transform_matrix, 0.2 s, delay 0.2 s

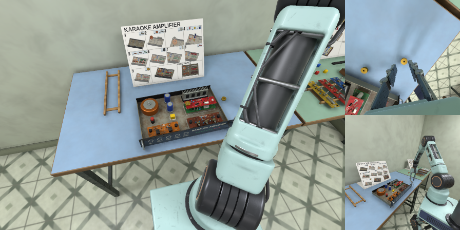R 382 -362 54, 0 1 -100, -70 -72 0, 41. Base. Camera -8 119 644, 58 -12 -81, -21 -98 0
matrix: 0.716 -0.698 -0.004 0.382 -0.698 -0.716 0.009 -0.362 -0.009 -0.004 -1.000 0.054; gripper: 0.041
base: 0.000 0.000 0.000

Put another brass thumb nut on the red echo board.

matrix: 0.710 -0.704 -0.002 0.380 -0.704 -0.710 0.001 -0.371 -0.002 0.000 -1.000 0.050
